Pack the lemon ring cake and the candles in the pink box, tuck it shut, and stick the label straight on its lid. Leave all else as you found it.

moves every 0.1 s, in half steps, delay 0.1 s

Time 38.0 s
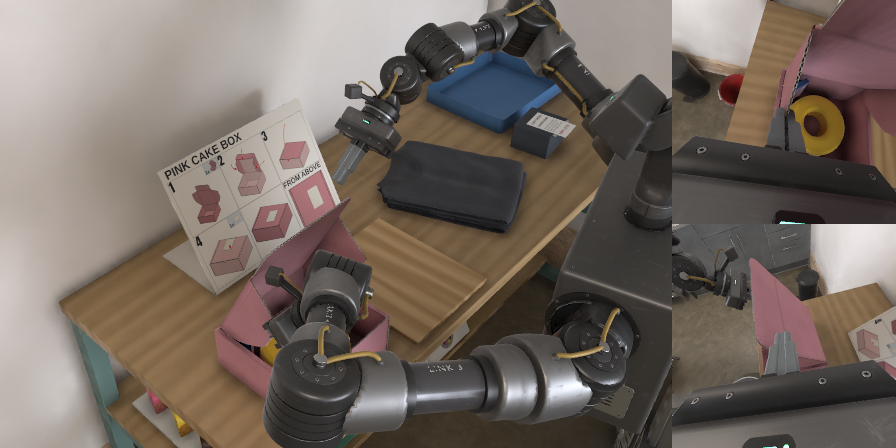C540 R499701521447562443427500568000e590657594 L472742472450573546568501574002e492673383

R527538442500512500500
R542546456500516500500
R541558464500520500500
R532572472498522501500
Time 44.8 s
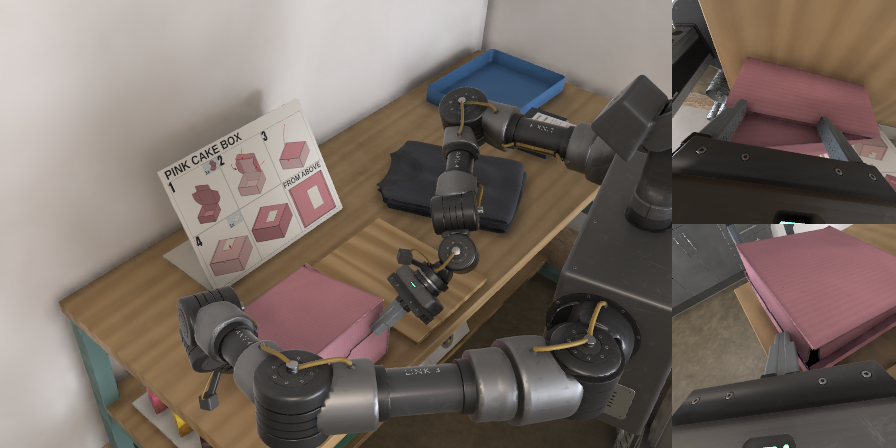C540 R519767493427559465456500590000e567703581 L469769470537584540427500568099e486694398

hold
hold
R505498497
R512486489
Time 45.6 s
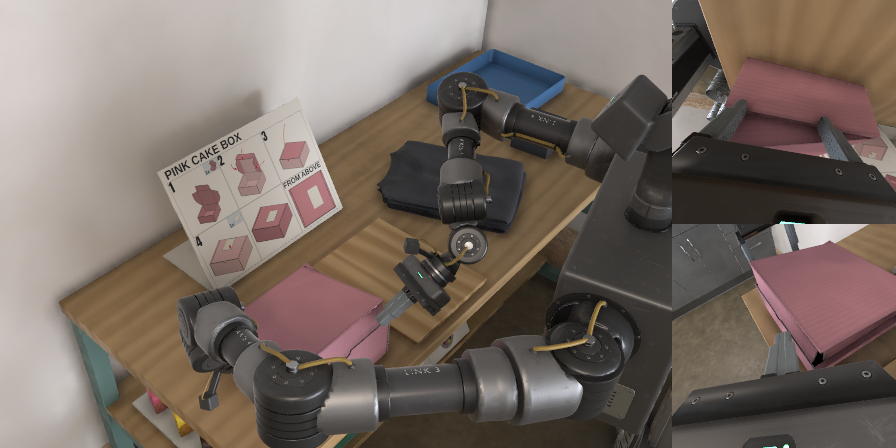C540 R521756491427559465457500590000e564692577 L469769470537584540427500568099e486694398

R436440516509504481500e505384465
R413474520512506475500
R423510515510504476500
R449532507507502483500
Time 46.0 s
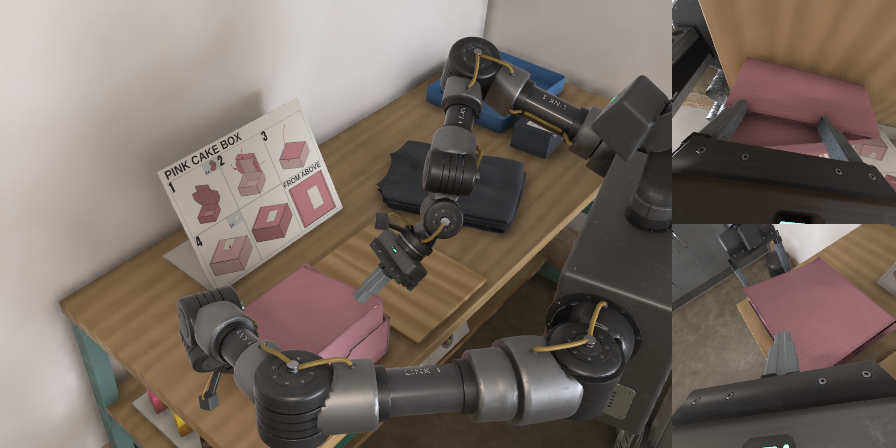C540 R508746493434569471460500592000e564670570 L469769470537584540427500568099e486694398

R480548499
R500552493
R509554491
R509552491
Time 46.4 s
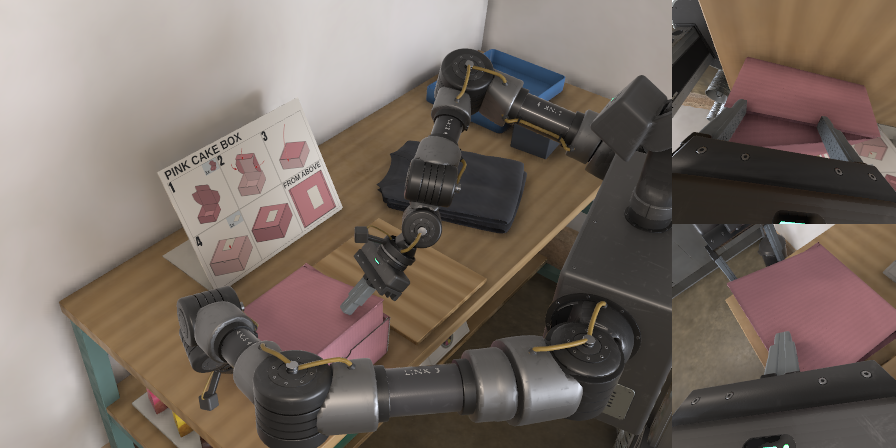C540 R505755493438574473460500592000e561674567 L469769470537584540427500568099e486694398

R505550494
R504546495502500499500e490526490
R503538498e491524491
R502532499e495522496
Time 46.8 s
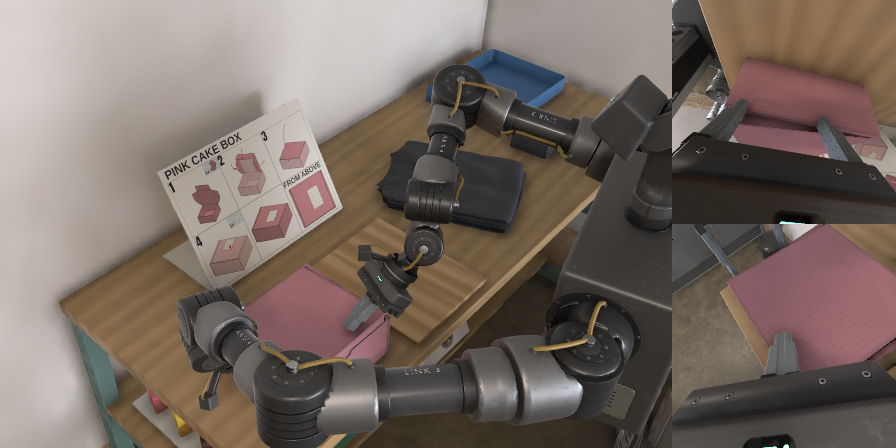C540 R506764491438574473460500592000e558682566 L469769470537584540427500568099e486694398

R500526500e498520501
R498518501
R498510501
hold
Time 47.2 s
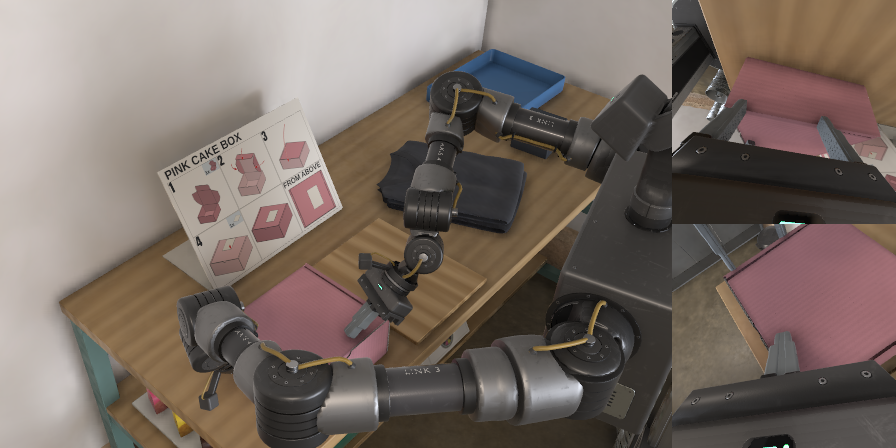C540 R507768491438574473460500592000e558685565 L469769470537584540427500568099e486694398

hold
hold
R498488501 L495500496
R500468503 L489480488
R508438511 L476448473500502503500
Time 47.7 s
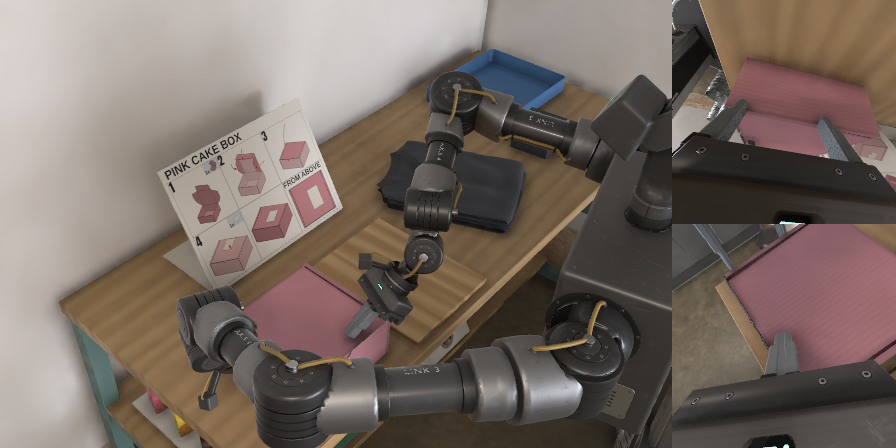C540 R507767491438574473460500592000e558685565 L469769469537584539427500568100e486694398

R524420527500500500516 L466422458502506506497
R544428559503500500500 L470422448510520515500e510440473
R559452590507498503500 L481438445519536523488
R566482615511496502500e572468591 L491454443526550533500
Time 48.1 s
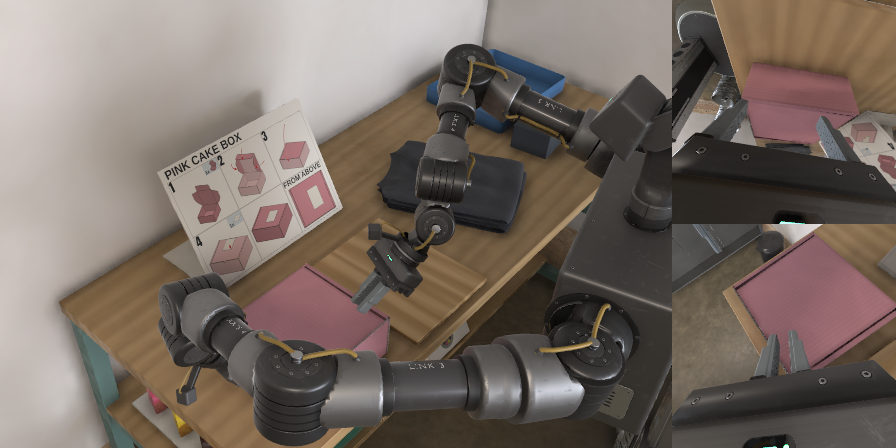C540 R512753499438574474460499592016e563674571 L463756461534585540433492574090e487685395

R570500627514496502504 L494458440531560540492
R571508628514496502500 L497458436532564546500
R574510629514496502504 L497456433532566549493
R575510626516494501500 L498456435530564550500
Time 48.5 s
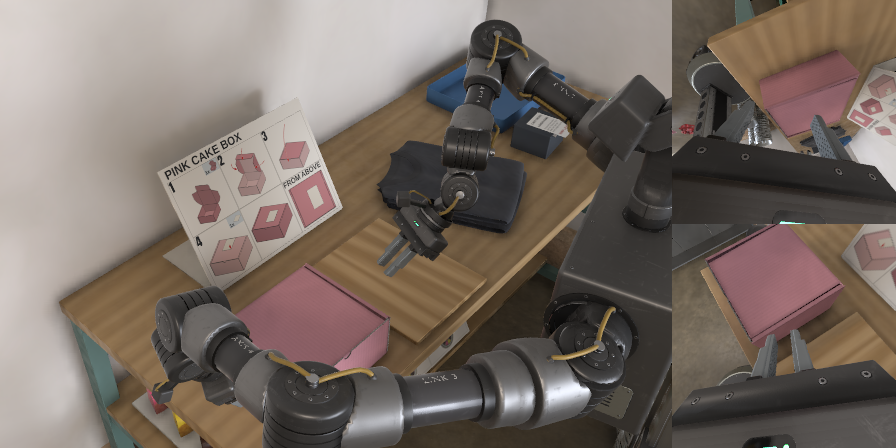C540 R526752523437575479458490590024e579671591 L462747449528585545473462588073e492678380

R577510627516494501504e636526595 L497458436527564549500
R579510625516496501500e653528588 L496460439525564549500
R579508623514496502504e668532575 L497462443522560545500
R582510623516496501500e678540561 L497468451519550541500
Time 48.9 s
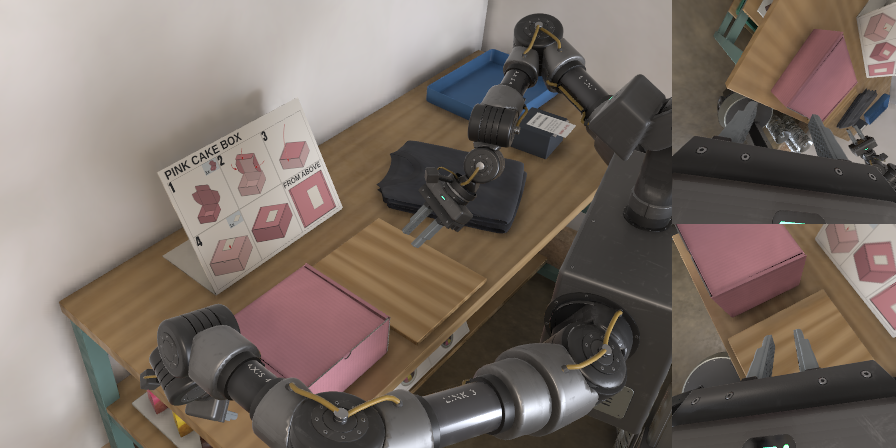C540 R541754548436576484455480587032e606676610 L461739436520584550527446580073e499675366

R582508623516494501500e687540542 L499474461513540532500
R585510621516494501500e690544522 L499482474509526523500
R587510620516496501504e686546503 L498490484505516514500
R588510617516496501500e680550485 L499496491502508506500
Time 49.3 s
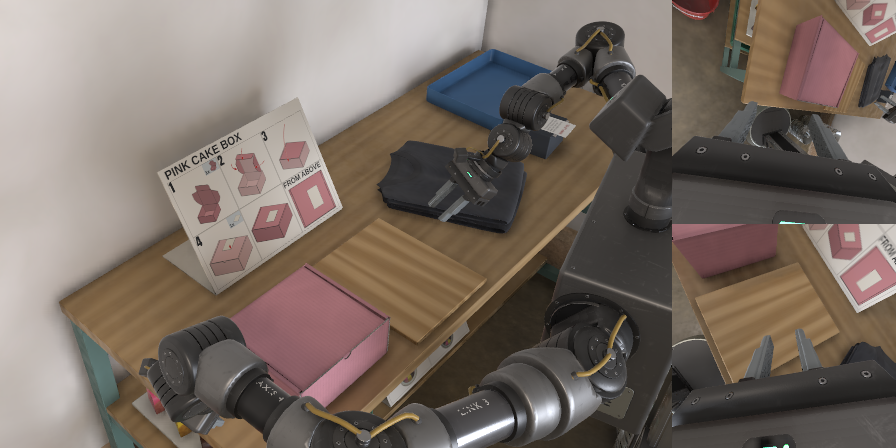C540 R558756572436576490452471583036e642684619 L461734429516583554556448564073e504673359

R589508616516494501504
R592510616516494501500
R594508615516496501504
R596510611516496498500e618548441
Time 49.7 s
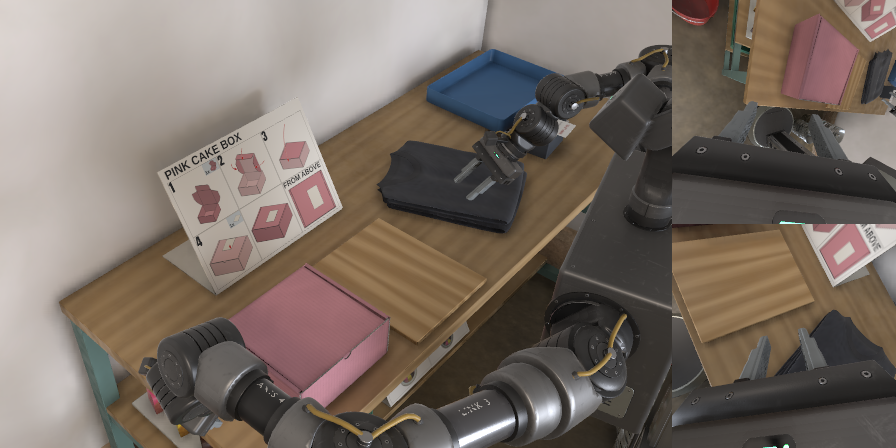C540 R576757595435576495449462577044e677694614 L460734429516583553558448563073e504673358

R595508609516496498500e599548442
R596508608516494498500
R599508609516494498504
R602508606516496498500e557524452
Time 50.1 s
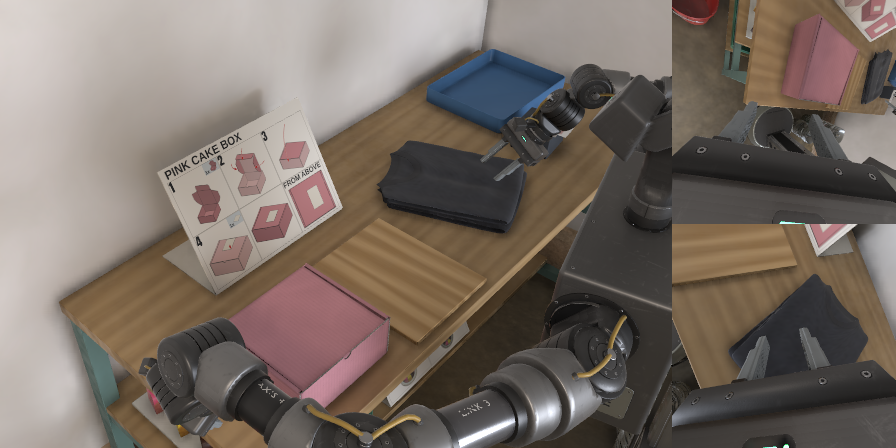C540 R595759616436577501447454571048e698703602 L460734429516583553558448563073e504673358

R600508603514496500500e546522458
R588508590514496500500
R576506576512496499500
R566506566510498497500e515478490
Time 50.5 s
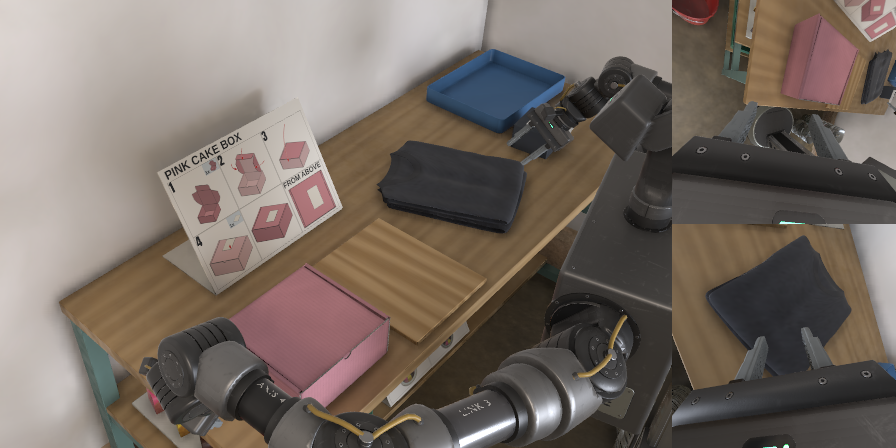C540 R614761635435576506445447565048e708707594 L461734429516583553558448563073e504673358

R554504552509498499500e514446492
R539504538e506424498
R531502530506498498500e502422503
R527500528e498428504
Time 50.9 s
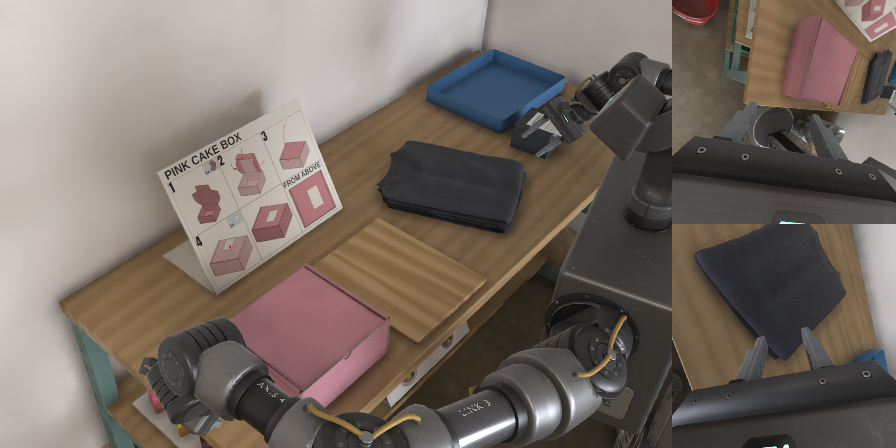C540 R624761645436576509443445561048e710699592 L461734429516583553558448563073e504673358

R530504525504500499500e494442502
R530502525504500499500e494448502
R532504529504498499500e491456504
R544502538507498500500e483450507
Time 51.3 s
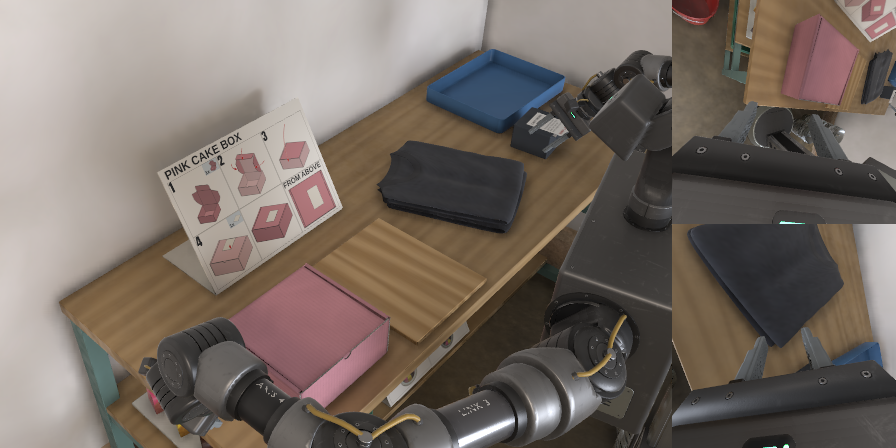C540 R630762650436576511442443559048e709686593 L460734429516583553558448563073e504673358

R563504554509498499500e477446509
R579506564512498499500e472454515
R592508575512496499500e469478522
R605508583513496498500e471500525
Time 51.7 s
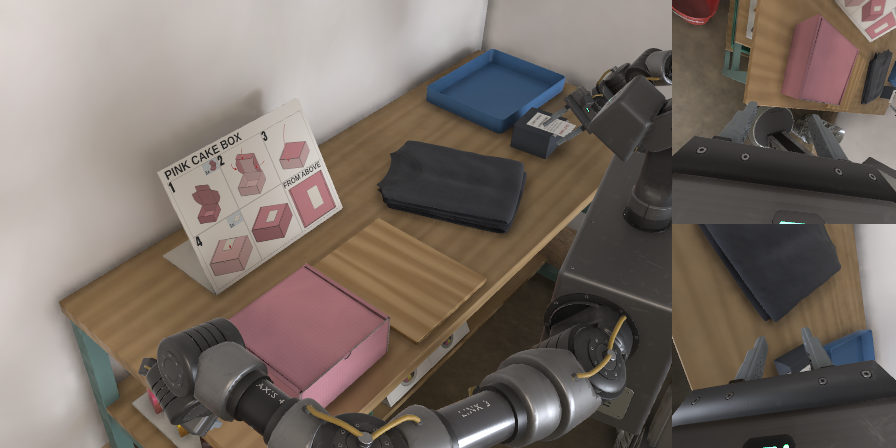C540 R643762660436576514441440554048e705677595 L460734429516583553558448563073e504673358

R609508585513496498500e474522526
R600506579514496500500e477538526
R576506559512498499500e482540523
R549504539509498499500e487534516
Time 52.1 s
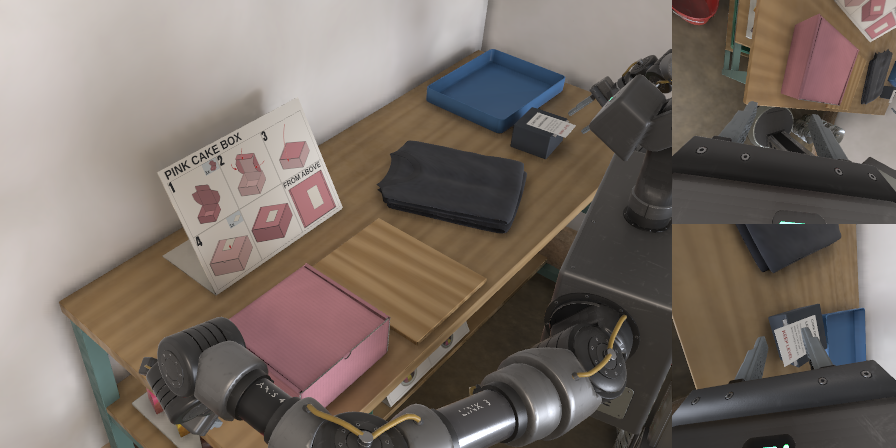C540 R663764676436575519439436547048e699680600 L460734429516583553558448563073e504673358

R523502518
hold
hold
R500500500
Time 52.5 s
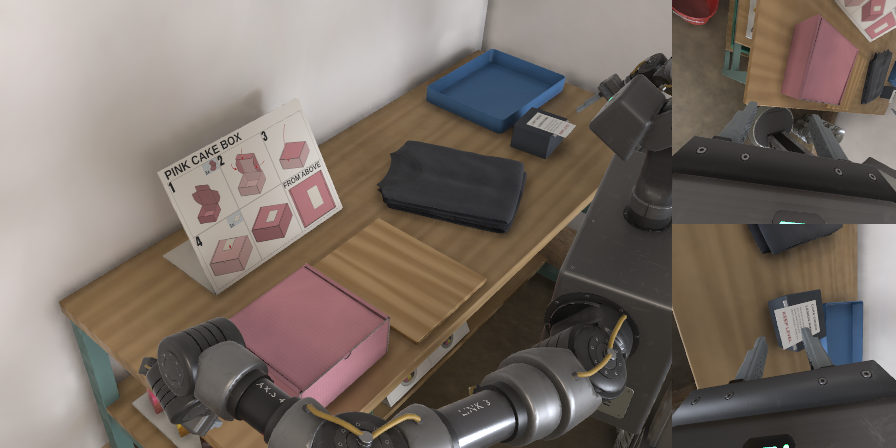C540 R667764680436575520438435545048e697684602 L460734429516583553558448563073e504673358

hold
R497506502500500500496
R490514507
R480526514500500500488
R471538521e466538524
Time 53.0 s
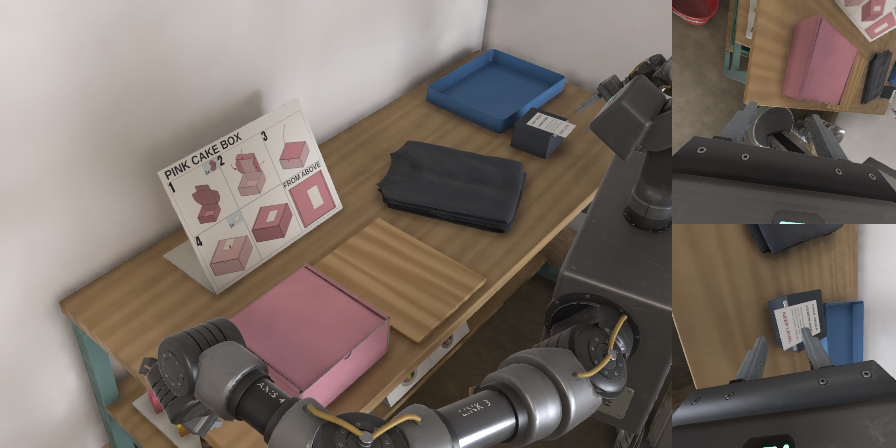C540 R667765680436575520438435545044e697685603 L460734429516583553558448563073e504673358

R466544521e461544525
R469542519e466544521
R474530518
R480524514
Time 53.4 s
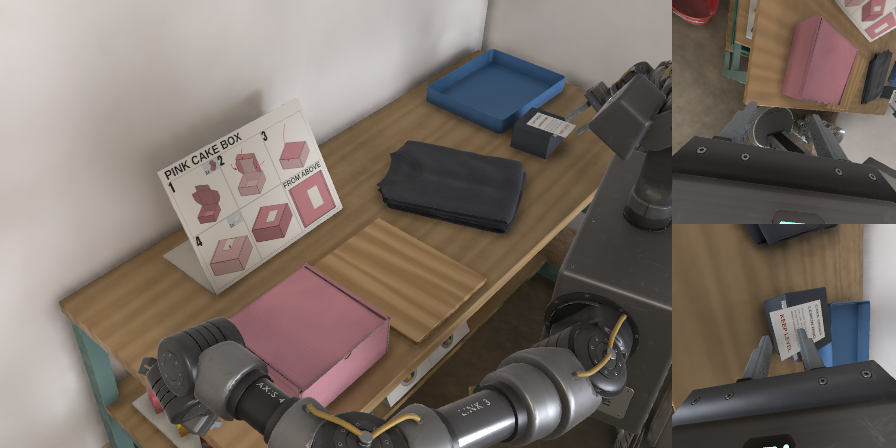C540 R661773684437575520438435545036e691693607 L460734429516583553558448563073e504673358

R485514510
R490504507
R493492505
R495484503
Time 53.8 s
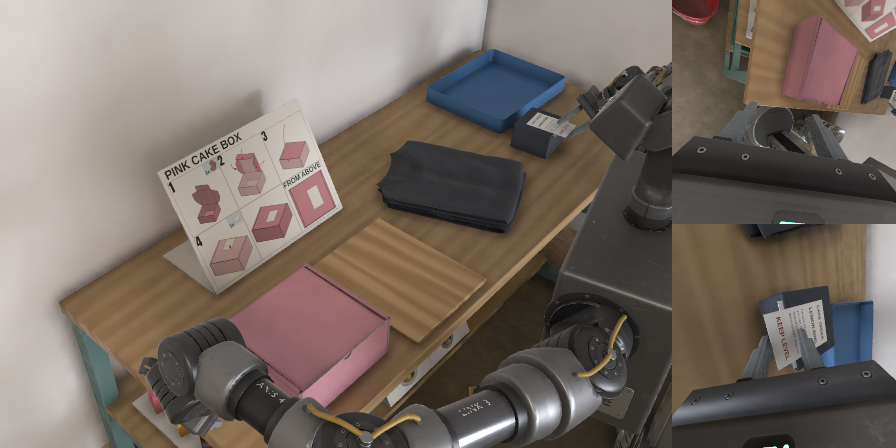C540 R658776687436575520438435545036e688698609 L460734429516583553558448563073e504673358

R495482503
R495484503
R495492503
hold
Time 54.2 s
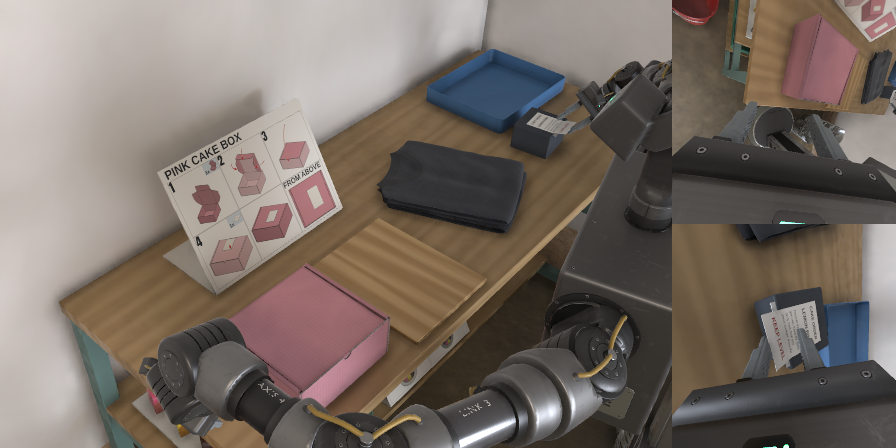C540 R657773687437575520438435545036e688695608 L461734429516583553558448563073e504673358

hold
R498500501
R498500501500500500464
hold
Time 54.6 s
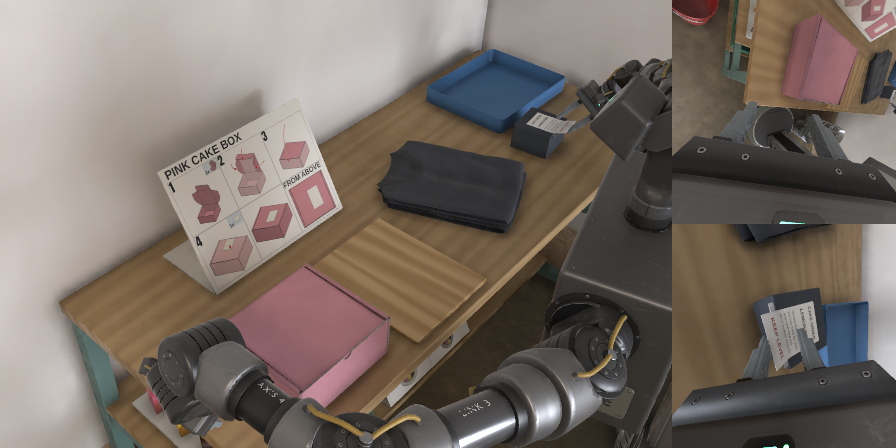C540 R657773687437575520438436545036e688695608 L461734429516583553558448563073e504673358

hold
hold
hold
hold
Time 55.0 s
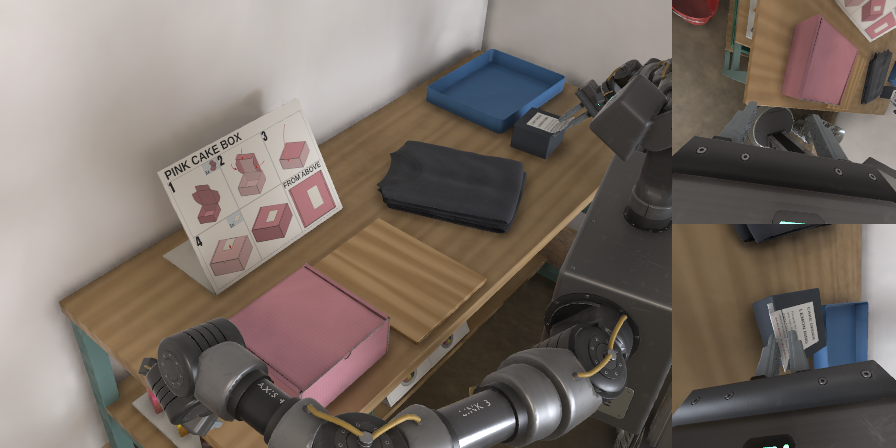C540 R656773687437575520438436545006e688695608 L460734429516583553558448563073e504673358

R498494501
R497484502
R493472505
R492464506
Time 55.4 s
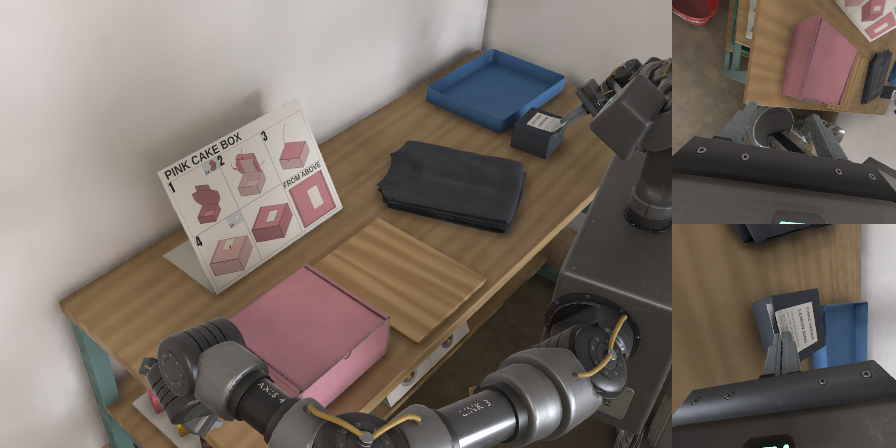C540 R656772687437575520438436545000e689694608 L461734429516583553558448563073e504673358

R490456507e495470503
R487450509e490466503
R489446505e489464505
R495436503e496458498
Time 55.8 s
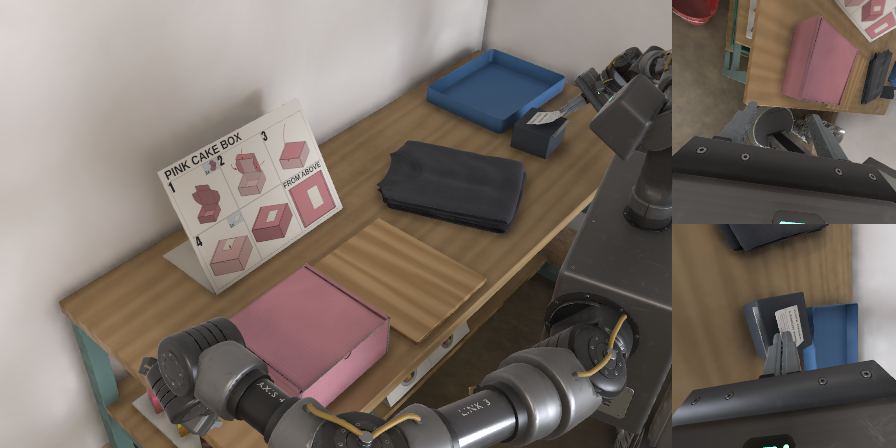C540 R655764689437575520438436545000e688688608 L460734429516583553558448563073e504673358

R507430495e501450492
R516420488
R521426485
R518442487
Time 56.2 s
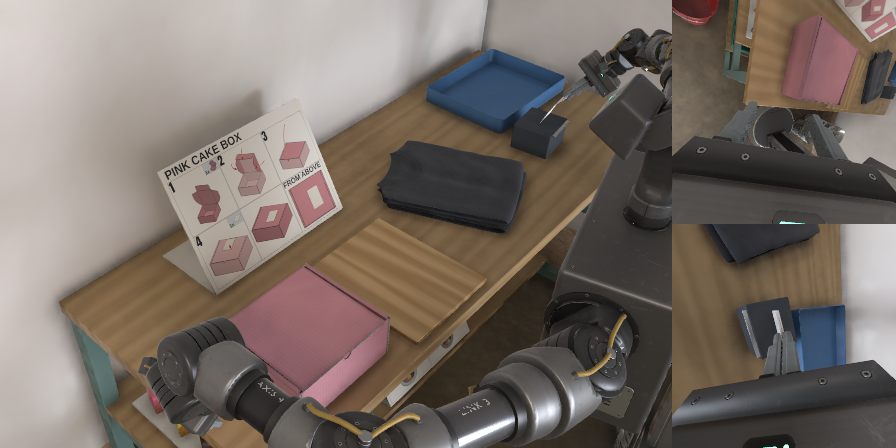C540 R655750688437575520438436545000e688678607 L460734429516583553558448563073e504673358

R510466493
R503486498
hold
hold
